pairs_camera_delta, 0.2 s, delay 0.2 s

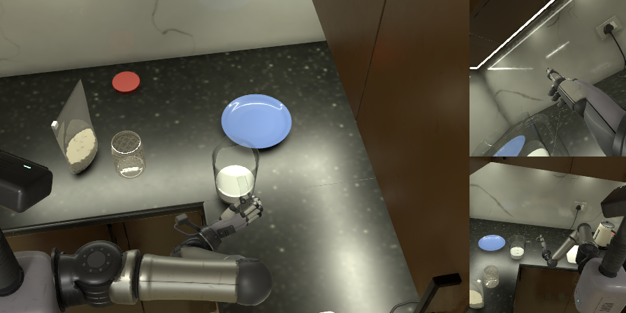R 12 88 1605, 20 -80 57, 95 2 -31, 0, tips 54 80 67, 20 67 88, 4 71 93, -11 66 89. Camera 1490, 1 -60 -80

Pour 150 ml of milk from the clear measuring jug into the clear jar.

position x=+23 y=-16 z=+47 rotation rx=+11.1 ry=-3.5 rz=+11.3 thumb thumb_x=+0 thumb_y=+1 thumb_z=-1 index index_x=+0 index_y=+0 index_z=+0 middle middle_x=+0 middle_y=+0 middle_z=+0 ring ring_x=+0 ring_y=+0 ring_z=+0
